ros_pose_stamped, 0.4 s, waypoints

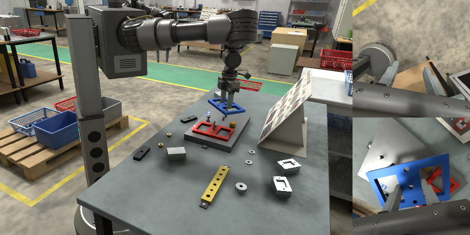R 447 -352 977, 0 0 -100, -7 -100 0, 44. L 460 429 1001, 0 0 -100, 100 -5 0, 55. Base. Camera -235 -1216 1422, 40 81 -44, 90 -43 3
right_pose: {position: {x: 0.4467, y: -0.3519, z: 0.9772}, orientation: {x: 0.999, y: -0.036, z: 0.001, w: 0.001}}
right_gripper: {position: 0.0445}
left_pose: {position: {x: 0.4596, y: 0.4293, z: 1.0011}, orientation: {x: -0.724, y: -0.690, z: 0.000, w: 0.001}}
left_gripper: {position: 0.0555}
base: {forward: 0.0000, left: 0.0000, turn_left: 0.000}

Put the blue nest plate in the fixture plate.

right_pose: {position: {x: 0.4751, y: -0.3220, z: 0.9767}, orientation: {x: 0.983, y: 0.184, z: -0.001, w: 0.002}}
right_gripper: {position: 0.0346}
left_pose: {position: {x: 0.4595, y: 0.4300, z: 1.0009}, orientation: {x: -0.724, y: -0.690, z: 0.000, w: 0.001}}
base: {forward: 0.0000, left: 0.0000, turn_left: 0.001}
